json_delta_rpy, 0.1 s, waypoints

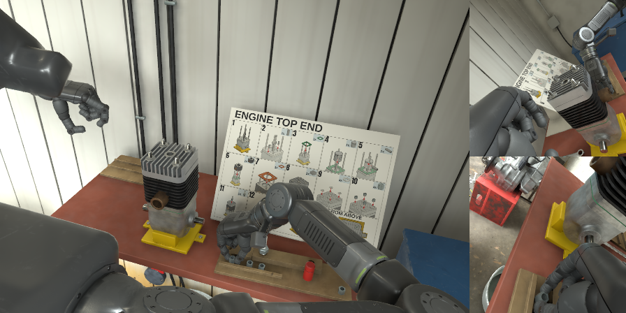R 436 -185 24, 0 0 -100, 17 99 0, 1, tips 15 35 124, 16 59 126, 7 44 71, -10 40 63, -21 39 57. L 469 162 262, 11 -36 -93, -29 88 -38, 17, tips 17 -24 106, 17 -69 108, 6 -43 74, -10 -41 66, -22 -39 60. Base. Camera -108 -326 633, 82 23 -52, 30 -95 5

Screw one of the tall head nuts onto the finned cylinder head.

{"right": {"position": {"x": -0.3, "y": 0.1, "z": 12.1}, "rotation": {"roll": 0.0, "pitch": -0.2, "yaw": 0.7}, "grip": 0.00, "thumb": {"thumb_x": 1.0, "thumb_y": 10.5, "thumb_z": -2.6}, "index": {"index_x": 1.0, "index_y": -10.1, "index_z": -2.8}, "middle": {"middle_x": 0.0, "middle_y": 0.1, "middle_z": -3.8}, "ring": {"ring_x": 0.0, "ring_y": 0.0, "ring_z": -3.8}, "little": {"little_x": 0.9, "little_y": 0.0, "little_z": -1.5}}, "left": {"position": {"x": 0.3, "y": 0.5, "z": 0.2}, "grip": 0.17, "thumb": {"thumb_x": 0.0, "thumb_y": 0.2, "thumb_z": 0.1}, "index": {"index_x": 0.0, "index_y": 0.1, "index_z": 0.0}, "middle": {"middle_x": 0.0, "middle_y": 0.0, "middle_z": 0.3}, "ring": {"ring_x": -0.1, "ring_y": 0.6, "ring_z": 0.0}, "little": {"little_x": 0.7, "little_y": 0.1, "little_z": -0.1}}, "base": {"forward": -0.2, "left": -0.1, "turn_left": -0.1}}
